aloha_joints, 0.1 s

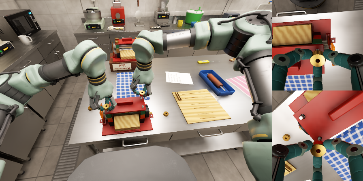R joints 112 24 -110 102 -100 91 -159, 480 -87 178, 0 0 -100, 91 42 0, 23, tips 0 -19 146, 18 10 146, -17 10 146. L joints 84 26 -71 116 -139 137 154, 418 87 177, -1 -1 -100, -43 90 0, 24, tips 0 20 146, 17 -10 146, -17 -10 146. Torso joints 383. Base. Head -7 45. Camera 108 -9 570, 70 -9 -71, -12 -99 0
[1.465, 0.456, -1.233, 2.025, -2.425, 2.382, 2.682, 0.17, 0.000, 0.020, 0.146, 0.017, -0.010, 0.146, -0.017, -0.010, 0.146, 1.947, 0.416, -1.912, 1.782, -1.742, 1.587, -2.771, 0.16, 0.000, -0.019, 0.146, 0.018, 0.010, 0.146, -0.017, 0.010, 0.146, 0.383, 0.000, 0.000, 0.000, -0.121, 0.778]

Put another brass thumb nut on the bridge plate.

[1.467, 0.456, -1.233, 2.024, -2.424, 2.382, 2.680, 0.06, 0.000, 0.009, 0.141, 0.002, -0.002, 0.139, -0.003, -0.002, 0.139, 1.942, 0.406, -1.907, 1.784, -1.738, 1.575, -2.840, 0.06, 0.000, -0.008, 0.141, 0.003, 0.002, 0.138, -0.002, 0.002, 0.138, 0.383, 0.000, 0.000, 0.000, -0.120, 0.779]
